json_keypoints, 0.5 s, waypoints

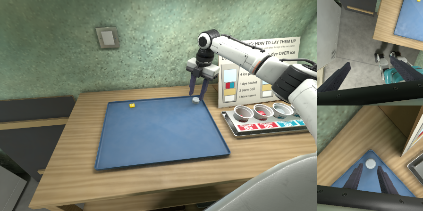R 538 -457 53, 0 -1 -100, -95 -30 0, 46. L 342 278 426, 0 0 -100, 0 -100 0, 128. Base. Head -28 43. Camera 143 -39 492, 65 -34 -68, -47 -88 0
{"right": {"points": [538.5, -456.4, 173.3, 570.0, -447.3, 53.2, 506.8, -466.9, 53.4]}, "left": {"points": [341.4, 278.6, 545.9, 341.7, 204.5, 425.9, 341.4, 352.5, 425.8]}, "base": [0.0, 0.0, 0.000], "head": [-0.489, 0.751]}

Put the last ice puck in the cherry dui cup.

{"right": {"points": [538.2, -456.6, 144.9, 569.7, -447.5, 24.9, 506.6, -467.2, 25.0]}, "head": [-0.488, 0.751]}
